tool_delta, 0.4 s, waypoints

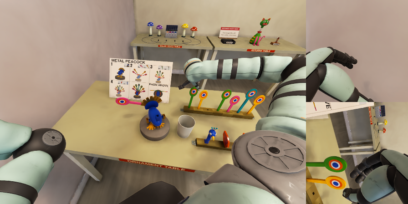R 242 375 528, 51 86 4, -1 -4 100, 21, tips 13 23 104, 18 56 106, 3 56 105. L -591 83 71, -69 20 69, 67 -17 72, 81, tips 13 10 103, 18 -89 104, 3 -89 105. Base. Head -28 43. Camera 653, 0 68 73, 100 0 0

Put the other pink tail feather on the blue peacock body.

R385519589506511507501t500500500i500500500m500500500 L500500500500500500500 B500500500
